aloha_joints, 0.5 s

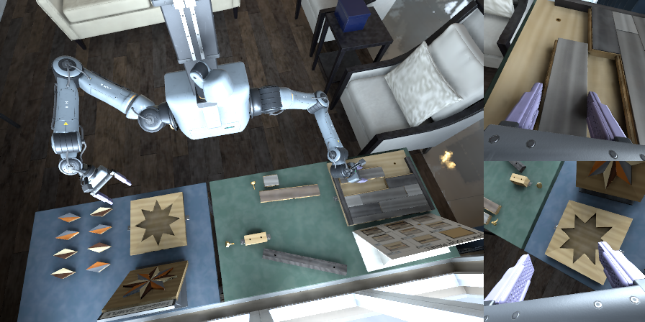R joints 49 134 -49 131 -40 44 -89, 293 -436 342, 35 45 -82, 56 -80 -20, 94. L joints -30 52 18 100 -14 -81 -70, 313 718 44, 0 79 -61, 100 0 0, 63. Torso joints 432. Base. Camera 692 48 1331, -41 4 -91, 17 98 -4
[-0.524, 0.914, 0.312, 1.737, -0.240, -1.416, -1.222, 0.67, 0.847, 2.345, -0.864, 2.293, -0.695, 0.775, -1.561, 1.00, 0.432, 0.000, 0.000, 0.000]

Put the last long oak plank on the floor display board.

[-0.459, 0.925, 0.241, 1.714, -0.234, -1.431, -1.208, 0.56, 0.847, 2.346, -0.865, 2.293, -0.695, 0.776, -1.562, 1.00, 0.432, 0.000, 0.000, 0.000]
